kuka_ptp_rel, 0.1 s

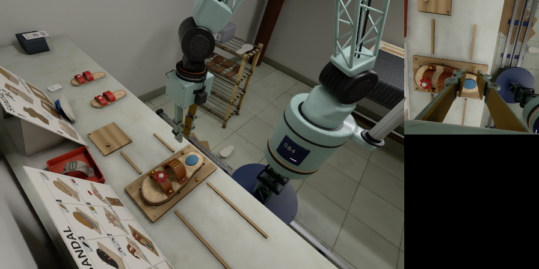R joints 31 30 125 4 23 55, 557 -307 134, 3 1 -100, -100 0 -3, 30. Torso joints 155. Camera 944 53 693, -56 -40 -72, -69 71 15

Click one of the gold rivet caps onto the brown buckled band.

PTP_REL {A1 0.08, A2 0.46, A3 0.20, A4 -0.45, A5 -0.60, A6 0.25}
